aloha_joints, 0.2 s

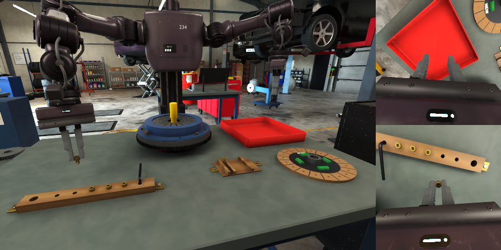R joints 94 46 -116 70 -57 9 -80, 615 -342 937, 20 7 -98, 30 -95 -1, 12. L joints 127 66 -130 111 -79 11 1, 433 346 1045, 0 0 -100, 77 -64 0, 37. Torso joints 805. Base. Camera 1073 -163 1135, -93 21 -29, 23 97 -1
[2.215, 1.155, -2.276, 1.930, -1.386, 0.192, 0.010, 0.33, 1.642, 0.803, -2.026, 1.215, -0.991, 0.157, -1.402, 0.10, 0.805, 0.000, 0.000, 0.000]

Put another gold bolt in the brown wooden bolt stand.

[2.214, 1.157, -2.277, 1.931, -1.385, 0.191, 0.010, 0.33, 1.575, 0.673, -2.036, 0.938, -0.957, 0.226, -1.363, 0.00, 0.806, 0.000, 0.000, 0.000]
